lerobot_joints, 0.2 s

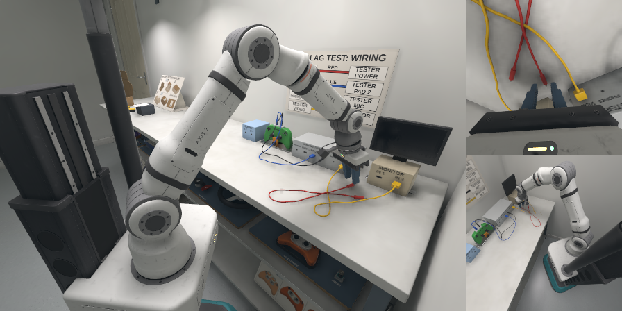R joints -30 32 93 -5 35 12, 623 310 40, 31 12 -94, -36 93 0, 27. Torso joints 366. Base. Camera 299 -367 434, -12 89 -43, 99 12 -2
{"j1.pos": -29.8, "j2.pos": 32.2, "j3.pos": 93.2, "j4.pos": -4.7, "j5.pos": 35.3, "j6.pos": 11.8, "grip.pos": 24, "t1.pos": 365.9, "forward.pos": 0.0, "left.pos": 0.0, "turn_left.pos": 0.0}

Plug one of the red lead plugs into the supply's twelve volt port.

{"j1.pos": -28.3, "j2.pos": 32.3, "j3.pos": 93.9, "j4.pos": 2.5, "j5.pos": 34.4, "j6.pos": -5.8, "grip.pos": 24, "t1.pos": 365.9, "forward.pos": -0.2, "left.pos": 0.0, "turn_left.pos": 0.0}
